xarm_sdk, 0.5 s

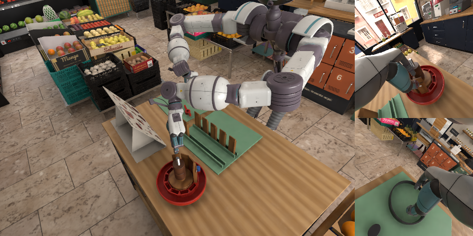R 408 -336 913, -1 0 -100, -97 -26 1, 43, tips 21 14 154, 21 101 155, 8 54 93. L 861 145 1057, 21 13 -97, -29 -94 -18, 9, tips 21 -38 153, 23 -80 155, 9 -54 81. Base. Camera 1136 698 1806, -36 -64 -68, -82 56 -10
right.set_servo_cartesian([407.8, -335.7, 913.4, 179.2, -0.1, -75.0])
right.set_gripper_position(306)
right.move_thumb(20.9, 14.5, 153.5)
right.move_index(21.4, 101.0, 154.9)
right.move_middle(8.4, 54.4, 92.9)
left.set_servo_cartesian([861.3, 144.8, 1056.9, -169.2, -9.1, -18.7])
left.set_gripper_position(67)
left.move_thumb(21.5, -37.6, 153.3)
left.move_index(23.1, -80.3, 154.9)
left.move_middle(8.8, -54.4, 80.9)
base.move(0.0, 0.0, 0.0)

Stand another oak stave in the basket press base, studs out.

right.set_servo_cartesian([407.3, -336.0, 913.3, 179.2, -0.1, -75.0])
right.set_gripper_position(307)
right.move_thumb(21.4, 14.5, 153.5)
right.move_index(21.5, 101.5, 154.9)
right.move_middle(8.4, 54.4, 93.0)
left.set_servo_cartesian([766.8, 54.6, 1070.5, -175.3, -13.8, -54.6])
left.set_gripper_position(83)
left.move_thumb(21.2, -35.3, 153.3)
left.move_index(23.3, -80.9, 154.9)
left.move_middle(8.8, -53.9, 89.4)
